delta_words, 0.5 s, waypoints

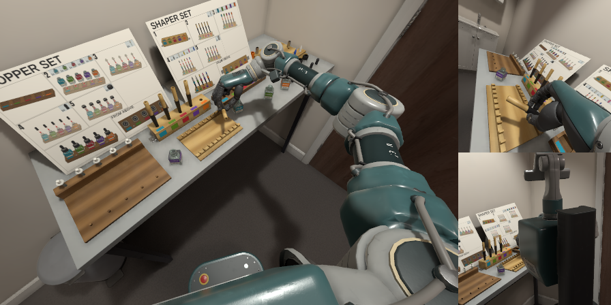R -21 447 491, -34 90 -26, -93 -36 -5, 12, tips 15 32 125, 24 59 126, 7 59 125, -10 41 59, -22 41 53. Base. Camera 532, 0 83 55, 100 0 0

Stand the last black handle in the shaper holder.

R left 16 up 23 away 13 tipnear 18 cw 26 tipleft 16 close 12t500507498i499496499m499498498r500500500l500500500 B500500500
